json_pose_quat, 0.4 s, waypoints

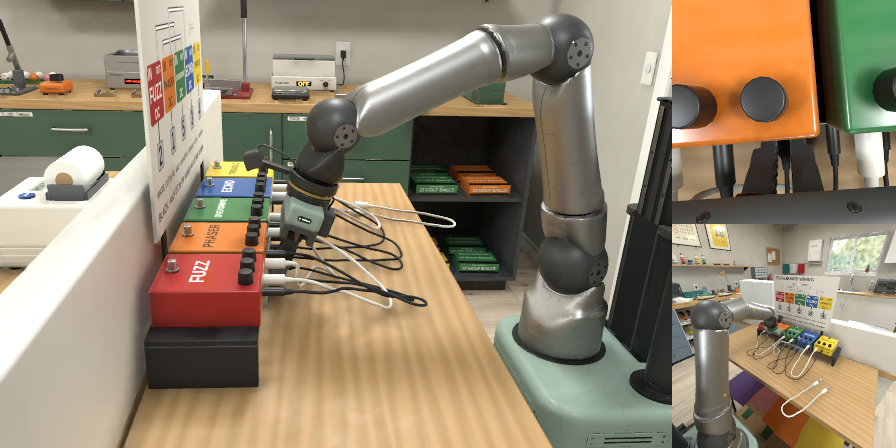R 555 155 39, 34 0 -94, 0 -100 0, 10. Camera 536 941 409, -7 -93 -35, -100 7 3
{"arm": {"position": [0.555, 0.155, 0.039], "rotation": [0.001, -0.985, 0.001, -0.171], "gripper": 0.010}}

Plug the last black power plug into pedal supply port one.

{"arm": {"position": [0.556, 0.154, 0.040], "gripper": 0.025}}
